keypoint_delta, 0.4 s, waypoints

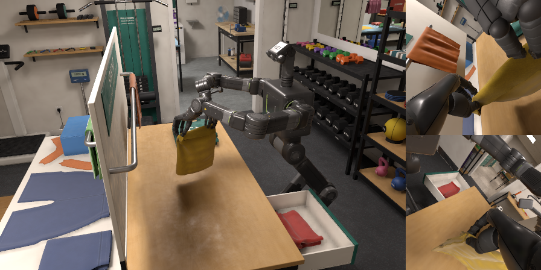R 26 738 1598, -8 100 -4, 45 0 -89, 3, tips 16 34 125, 21 52 126, 9 53 127, -13 49 122, -28 49 109. L -135 739 1505, -30 94 -17, 58 3 -82, 2, tips 15 -38 124, 24 -57 125, 1 -53 127, -13 -47 122, -27 -49 110. Base. Camera 1837, -2 44 90, 100 3 0

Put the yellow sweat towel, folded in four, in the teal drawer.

R500500500503500497499500505t503539481i497477489m496486493r501499500l500499500 L500500500497500504502500497t505464481i496518492m504513493r500499500l500500500 B498499540
